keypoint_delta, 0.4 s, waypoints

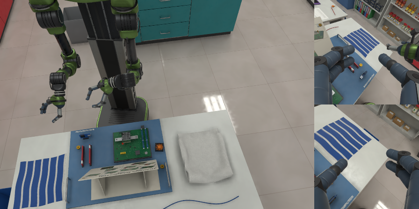R -676 1185 729, -60 62 -51, -77 -26 58, 67, tips 0 -43 145, 12 42 147, -12 41 146. L -383 1048 732, -70 46 -55, -69 -23 68, 42, tips 0 30 145, 12 -29 147, -12 -29 147. Base. Camera 2247, -2 83 56, 100 3 0

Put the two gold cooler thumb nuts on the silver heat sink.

R505499499503502498496498503t500500500i500501500m500500500 L505501499497497503503500497t500501500i500500500m500500500 B500501501
